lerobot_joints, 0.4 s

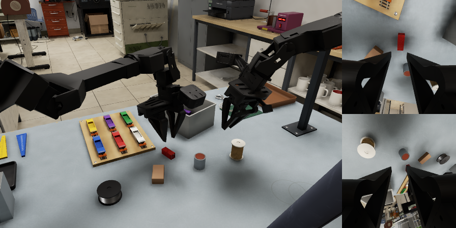R joints 60 -2 116 -1 40 40, 266 -115 125, 23 37 -90, -39 88 26, 26. L joints 55 49 44 9 92 -104, 347 1 68, -17 -3 -99, 36 -93 -4, 28. Camera -148 198 428, 81 -33 -49, -38 -93 0
{"right_j1.pos": 60.2, "right_j2.pos": -2.1, "right_j3.pos": 116.1, "right_j4.pos": -1.0, "right_j5.pos": 40.4, "right_j6.pos": 39.6, "right_grip.pos": 40, "left_j1.pos": 55.3, "left_j2.pos": 48.6, "left_j3.pos": 43.9, "left_j4.pos": 8.8, "left_j5.pos": 91.8, "left_j6.pos": -103.6, "left_grip.pos": 42}

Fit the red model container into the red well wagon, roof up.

{"right_j1.pos": 60.2, "right_j2.pos": -2.2, "right_j3.pos": 116.1, "right_j4.pos": -1.0, "right_j5.pos": 40.4, "right_j6.pos": 39.6, "right_grip.pos": 40, "left_j1.pos": 55.3, "left_j2.pos": 49.1, "left_j3.pos": 46.5, "left_j4.pos": 8.9, "left_j5.pos": 88.8, "left_j6.pos": -103.8, "left_grip.pos": 42}
